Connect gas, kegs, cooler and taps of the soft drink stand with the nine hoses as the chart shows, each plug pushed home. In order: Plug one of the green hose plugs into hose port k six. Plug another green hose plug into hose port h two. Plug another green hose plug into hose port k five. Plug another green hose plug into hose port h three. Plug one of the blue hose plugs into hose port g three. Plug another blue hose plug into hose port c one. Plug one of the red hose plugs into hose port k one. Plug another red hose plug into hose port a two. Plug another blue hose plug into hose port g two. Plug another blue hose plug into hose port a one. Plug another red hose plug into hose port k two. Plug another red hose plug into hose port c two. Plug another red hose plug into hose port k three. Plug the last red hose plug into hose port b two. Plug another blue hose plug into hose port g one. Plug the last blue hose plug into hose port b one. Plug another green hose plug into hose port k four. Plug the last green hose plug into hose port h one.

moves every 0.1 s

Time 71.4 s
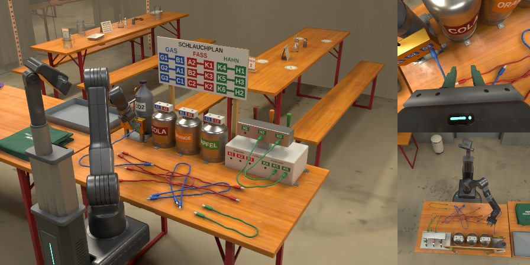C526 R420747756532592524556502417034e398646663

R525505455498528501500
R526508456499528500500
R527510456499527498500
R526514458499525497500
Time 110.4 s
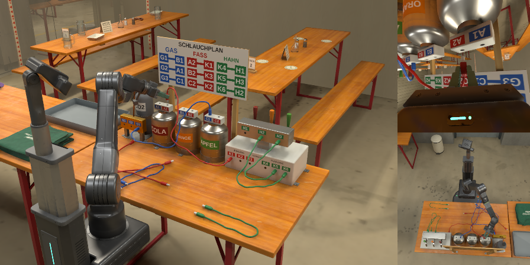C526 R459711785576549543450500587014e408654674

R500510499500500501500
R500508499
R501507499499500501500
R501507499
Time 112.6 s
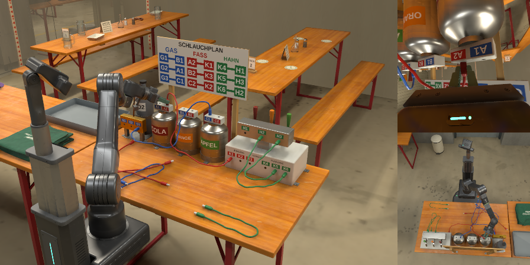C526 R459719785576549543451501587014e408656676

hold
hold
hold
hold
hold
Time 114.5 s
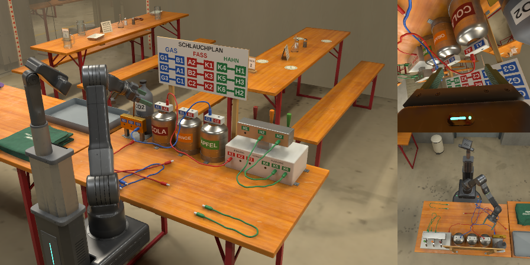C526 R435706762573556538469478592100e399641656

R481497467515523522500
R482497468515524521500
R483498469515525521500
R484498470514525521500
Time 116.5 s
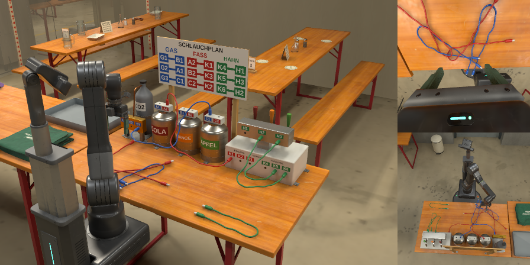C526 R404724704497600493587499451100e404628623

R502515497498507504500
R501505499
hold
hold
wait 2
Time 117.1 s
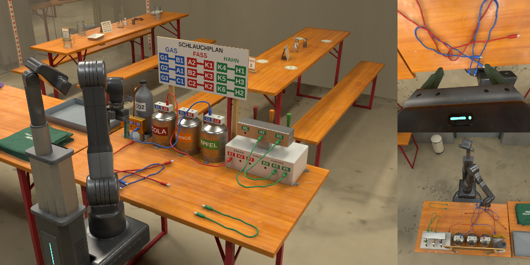C526 R405727704495599492585500448100e404628625

R500499500
R500499501
hold
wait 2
R499503494500494501460
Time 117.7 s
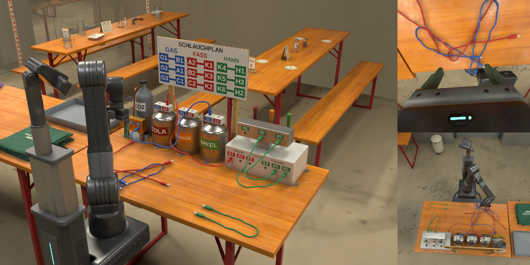C526 R404727704495600492585500448100e404628625

R498507488500487502460
R498510483501480502460
R497511480501475503500
R496511479501471504460
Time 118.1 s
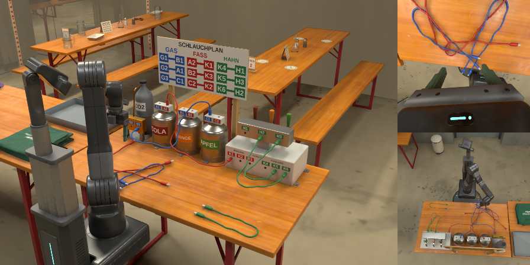C526 R403731698494599491596504473075e404628622

R496511480501469505460
R497510481501469505500
R497509481502469505500
R497509482502469505500
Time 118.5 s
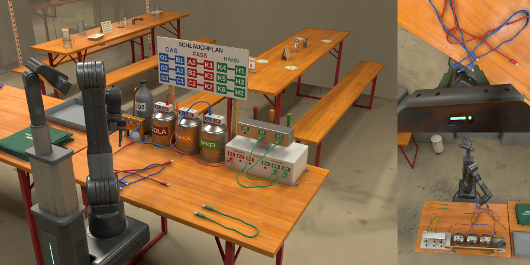C526 R401735690491599489598511518037e405627618

R497508482502468505500
R497508483502468505500
R497508483502469505500
R497509483502469505500
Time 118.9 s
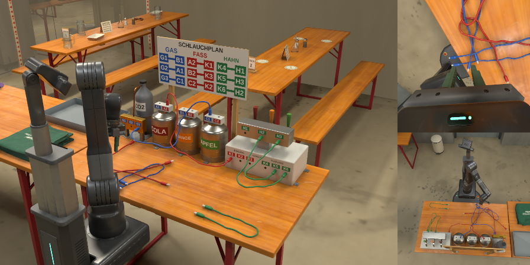C526 R400739683489599488578516561035e405626615

R497508483503469505500
R497508484503469505500
R497508484503469505500
R497509483502469505500
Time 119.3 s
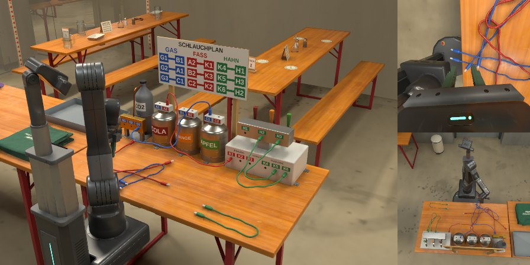C526 R398743676488598487541517590035e405626612

R498509483503469505500
R498510483503469506500
R497510483503469506500
R497511483503469506500
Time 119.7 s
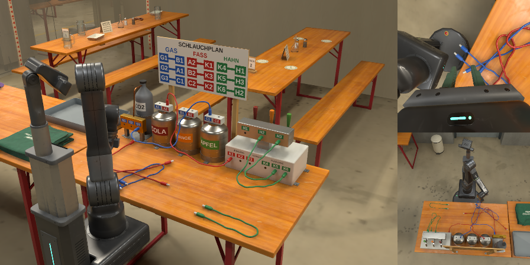C526 R397746669486598485501515599035e406626610

R497511482504468505500
R497513482504468506500
R497514482503469506500
R498516484503471505500
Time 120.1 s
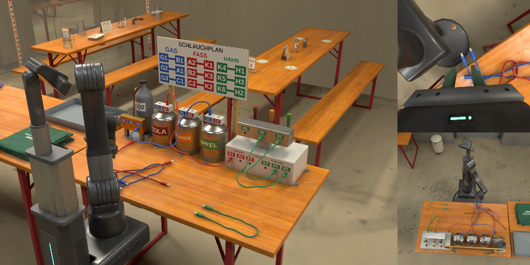C526 R396753661486598483450507586035e405626609

R498518485504473505500
R498518488503479504500
R499516493502486503500
R500510497
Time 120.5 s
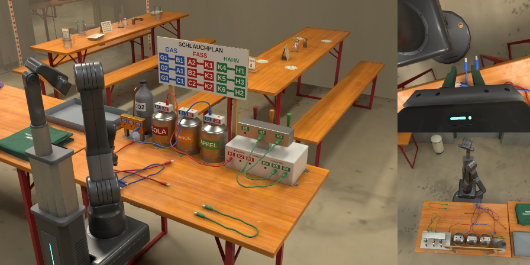C526 R395759656485597483427501568035e404626614

R500504499500498501500
hold
hold
R502506503499501500500
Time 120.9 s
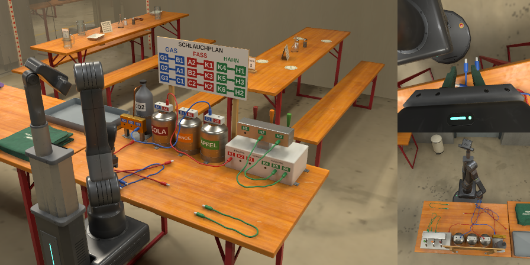C526 R395761656485597483424500565035e403626615

R503513507498502501500
R504520509496503503500
R503523508496504504500
R502524505497503503500
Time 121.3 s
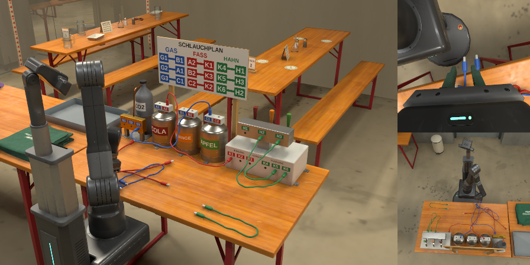C526 R396769659480596479427500568035e401630630

R501522502498502501500
R501518500
R501513500500500500500
R501508500
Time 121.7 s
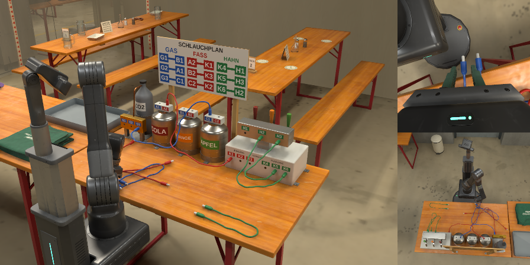C526 R396777660479595477428501569035e399634642

R500505500
hold
hold
hold
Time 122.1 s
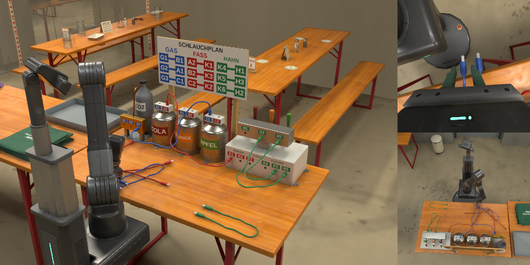C526 R396778660479595477428501569035e399635643

R500502499
R499504498
R499505497
R499505497
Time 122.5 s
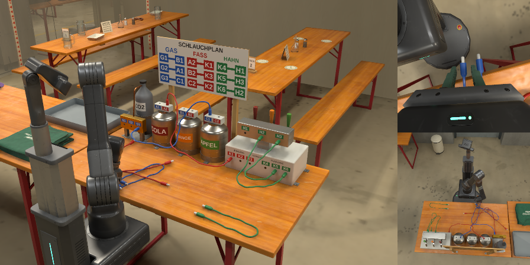C526 R396780659479595477428501569035e399635645

hold
R500501499
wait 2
R500500500500500500465
hold
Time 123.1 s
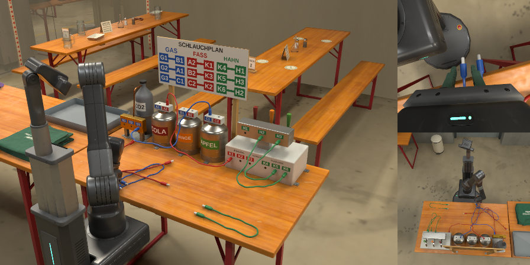C526 R395781659479595477428501569035e398636646

hold
hold
hold
hold
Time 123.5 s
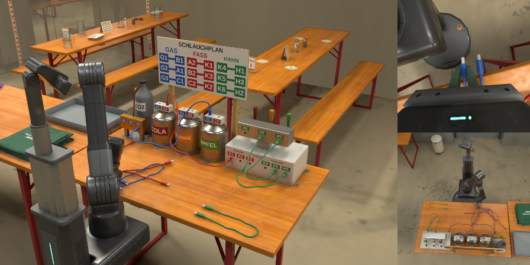C526 R395781659479595477428501569014e398636646

hold
hold
hold
hold
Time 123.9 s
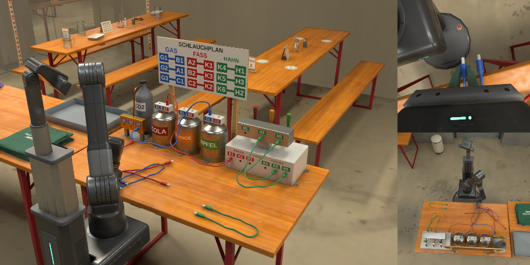C526 R395781659479595477428501569014e398636646

hold
hold
R504490504
R509478509500501500500
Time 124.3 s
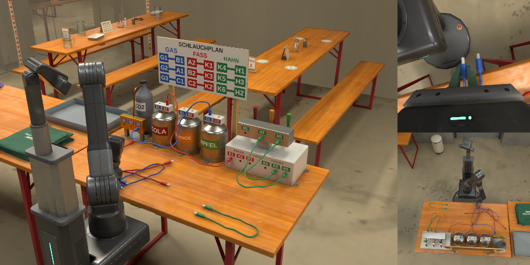C526 R396779660479595477428501569014e399635645

R516466516500504499500
R522458522500507497500
R528450526500513495500
R533446527499517494500
